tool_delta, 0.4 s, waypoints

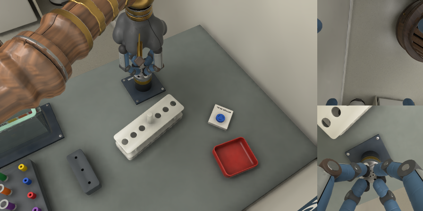R -35 555 456, 0 100 -1, -73 1 68, 23, tips 0 -21 179, 21 0 179, 0 21 179, -21 0 179. L -165 578 964, 0 100 0, -6 0 -100, 195, tips 0 110 179, 110 0 179, 0 -110 179, -110 0 179. Base. Camera 688, 2 86 50, 100 -2 0

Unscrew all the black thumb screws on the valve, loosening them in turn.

R500500500500501589499t500500500i500500500m500500500r500500500 L500500500500500500500
